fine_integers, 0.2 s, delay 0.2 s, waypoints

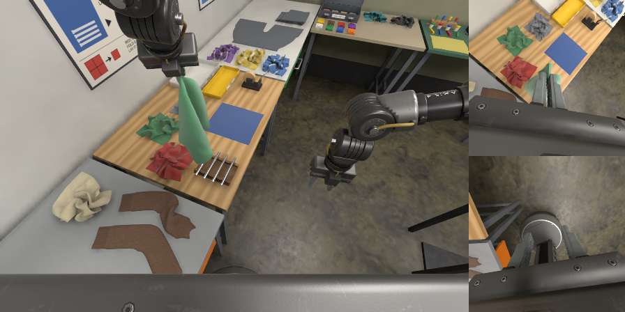R 422 -279 1039, -1 0 -100, -23 -97 0, 50. L 587 139 1339, 61 7 -79, 12 -99 0, 5. Base. Head 0 54. Camera 123 0 1617, 58 0 -81, 0 -100 0
42194,-27906,103904,-31171,3633,110,4981,58717,13937,133890,-29326,-1785,-10018,468,0,0,0,11,9497

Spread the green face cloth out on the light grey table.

42164,-27942,103905,-31190,3570,97,4981,58642,13922,133872,-29279,-1817,-10031,0,-1,0,2515,21,9490
